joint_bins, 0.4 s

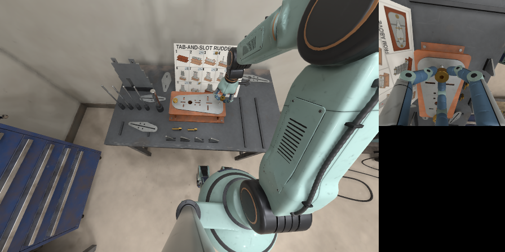R joints -6 24 112 -1 36 -148, 437 51 914, 0 0 -100, -91 41 0, 22, tips 0 -19 146, 16 10 146, -17 10 146. Torso joints 276. Base. Camera 29 213 1500, 37 2 -93, 5 -100 0

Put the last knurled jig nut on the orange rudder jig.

127 133 129 130 123 121 14 128 128 128 128 128 128 128 128 128 128 128 128 128
